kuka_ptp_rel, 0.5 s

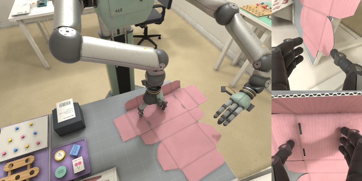R joints 89 19 -107 96 -73 -4 73, 496 -68 31, 0 -1 -100, -6 100 -1, 100, tips 0 -60 145, 23 58 147, 0 58 147, -23 58 146. L joints 70 33 -88 44 -44 50 33, 704 166 63, 16 -85 -50, -10 49 -87, 60, tips 0 39 145, 23 -38 146, 0 -38 147, -23 -38 146. Torso joints 732. Base. Camera 846 -313 686, -58 27 -77, 45 89 -2

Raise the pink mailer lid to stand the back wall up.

R: PTP_REL {A1 -2.23, A2 -0.12, A3 -0.89, A4 -1.48, A5 1.88, A6 -1.90, A7 -0.24}
R: GRIP(100.5)
L: PTP_REL {A1 -1.42, A2 -6.51, A3 -4.90, A4 -11.26, A5 3.86, A6 6.00, A7 -0.39}
L: GRIP(60.1)
